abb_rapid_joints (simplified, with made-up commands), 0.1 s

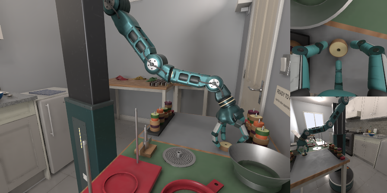R joints 78 31 49 -14 -42 -158, 175 -518 890, 0 0 -100, 4 100 0, 62, tips 0 -39 152, 35 20 152, -34 20 152. Torso joints 840. Base. Camera -469 -625 1231, 75 62 -25, 64 -77 -2
MoveAbsJ [77.6,31.3,48.8,-14.2,-42.2,-157.9], v10, fine, tool0;
g_MoveTo 62.4;
Set_thumb [0.0,-38.7,152.4];
Set_index [34.7,20.0,152.0];
Set_middle [-34.4,19.8,152.2];
Set_torso [840.1];
Set_base [0.0,0.0,0.0];

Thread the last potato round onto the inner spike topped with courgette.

MoveAbsJ [77.6,31.9,45.6,-14.9,-39.5,-156.9], v150, fine, tool0;
g_MoveTo 54.5;
Set_thumb [0.0,-33.8,152.4];
Set_index [31.3,18.4,152.0];
Set_middle [-30.9,18.2,152.2];
